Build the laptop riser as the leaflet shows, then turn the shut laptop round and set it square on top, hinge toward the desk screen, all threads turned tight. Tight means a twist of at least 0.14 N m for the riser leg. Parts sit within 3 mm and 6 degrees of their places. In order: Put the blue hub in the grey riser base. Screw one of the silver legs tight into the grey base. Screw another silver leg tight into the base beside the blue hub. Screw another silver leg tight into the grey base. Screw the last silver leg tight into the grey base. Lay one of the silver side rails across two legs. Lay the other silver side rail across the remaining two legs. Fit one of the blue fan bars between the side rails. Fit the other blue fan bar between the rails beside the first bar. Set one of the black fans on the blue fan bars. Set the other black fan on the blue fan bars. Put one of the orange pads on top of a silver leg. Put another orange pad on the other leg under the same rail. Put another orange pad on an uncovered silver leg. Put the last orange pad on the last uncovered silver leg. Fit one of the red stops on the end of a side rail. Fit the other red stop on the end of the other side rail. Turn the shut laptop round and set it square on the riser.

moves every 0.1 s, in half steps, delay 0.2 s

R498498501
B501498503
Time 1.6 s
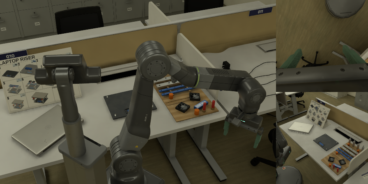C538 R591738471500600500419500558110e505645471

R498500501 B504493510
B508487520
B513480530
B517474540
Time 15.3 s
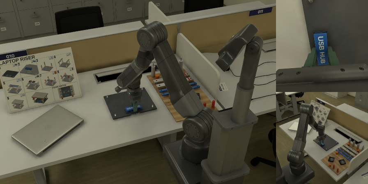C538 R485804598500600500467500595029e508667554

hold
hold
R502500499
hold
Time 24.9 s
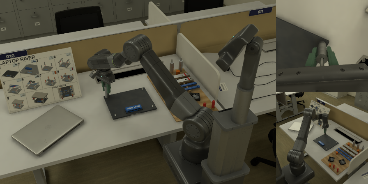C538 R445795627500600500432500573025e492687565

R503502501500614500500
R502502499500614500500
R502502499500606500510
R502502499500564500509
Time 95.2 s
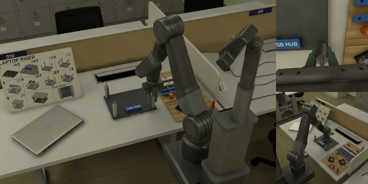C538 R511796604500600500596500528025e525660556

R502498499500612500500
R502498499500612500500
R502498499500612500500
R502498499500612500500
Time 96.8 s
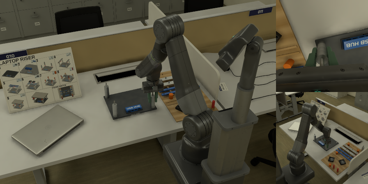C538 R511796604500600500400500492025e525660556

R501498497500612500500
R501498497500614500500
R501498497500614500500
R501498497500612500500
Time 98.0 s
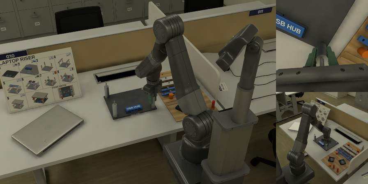C538 R511797604500600500565500576025e525660556

R499498498500402500500
R499500498500398500500
R502500499500400500500
R502498499500400500500
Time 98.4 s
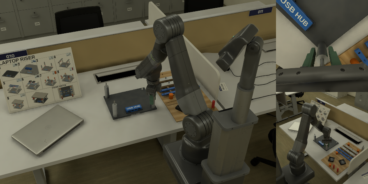C538 R511796604500600500522500597034e525660556

R502498499500400500500
R501498497500400500500
R501500497500400500500
R501498497500400500500
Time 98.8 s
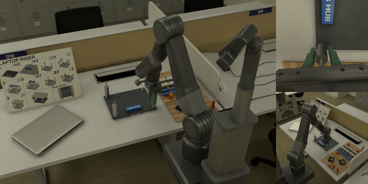C538 R511796604500600500450500587034e525660556

R502498499500400500500
R502498499500400500500
R502500499500400500500
R501500497500406500484
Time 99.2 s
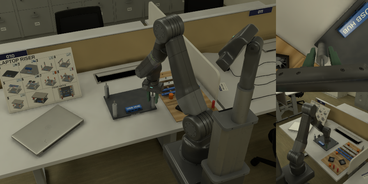C538 R511796604500600500405500530034e525660556

R501498497500438500500
R499498498500472500500
R500498500
hold
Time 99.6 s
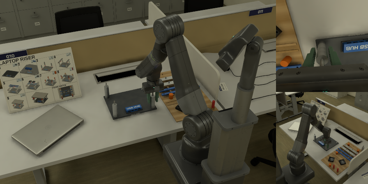C538 R511796603500600500405500468034e525660556

hold
hold
R502498499500500500492
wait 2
R502498499500538500500
R502500499500576500500
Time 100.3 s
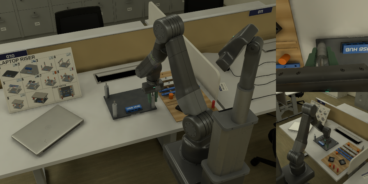C538 R511796604500600500406500465025e525660556

R502500499500592500500
R502500499500592500500
R502500499500592500500
R502500499500592500500
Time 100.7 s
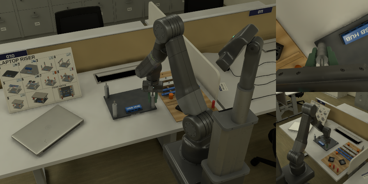C538 R511796604500600500401500517025e525660556

R502500499500592500500
R502500499500590500500
R502500499500582500500
R502498499500574500500
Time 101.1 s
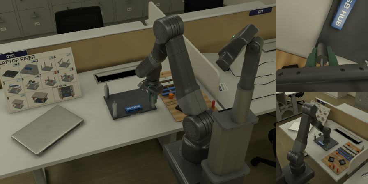C538 R511797604500600500434500575025e525660556

R502498499500562500500
R502498499500552500500
R501498497500542500500
R501498497500530500500
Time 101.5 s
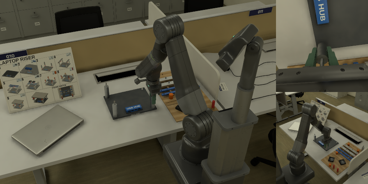C538 R511797604500600500477500597026e525660556

R499498498500516500500
hold
hold
R502498499500504500512
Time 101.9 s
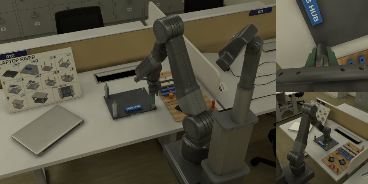C538 R511797604500600500495500600025e525660556

hold
R502496499
hold
R501498497
hold
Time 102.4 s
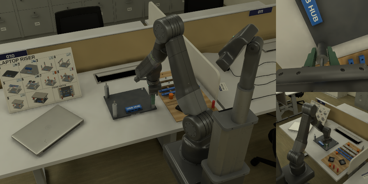C538 R511796604500600500496500600037e525660556

hold
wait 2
R502468499
R502434499500496500500
R502406499501486502500
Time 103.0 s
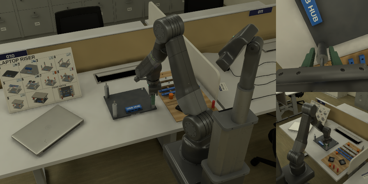C538 R511796604500600500496500600037e525660556

R504398505500470500500
R515420526500440500500
R528456549500412500500
R538484569500400500500
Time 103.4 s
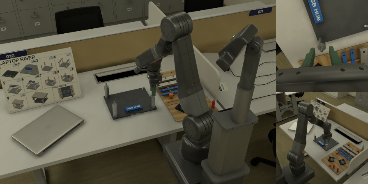C538 R511781604500600500489500599037e533652545

R544494579500398500503
R546500583500398500500
R548500582502398499500
R548500582502398499500
